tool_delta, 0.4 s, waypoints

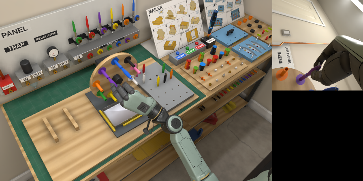R -58 672 622, -61 -4 79, -54 -71 -45, 1, tips 20 43 149, 23 73 151, 8 54 75, -14 52 67. Base. Camera 1732, 2 74 67, 100 -3 0

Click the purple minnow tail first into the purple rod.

R470454451510507503511t500491500i499509499m500499506r500498506 B500500500
